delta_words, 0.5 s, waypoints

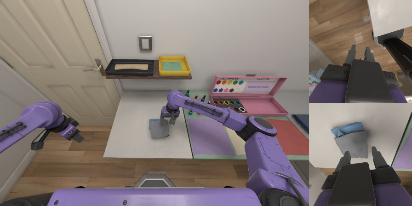R 80 585 342, -13 99 -2, 99 13 9, 66. L -380 501 198, -1 100 0, 87 0 -50, 30. Base. Head 0 50. Camera 683, 0 77 64, 100 0 0

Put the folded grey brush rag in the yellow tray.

R left 4 down 55 near 6 tipaway 0 open 3 L right 0 B500500500
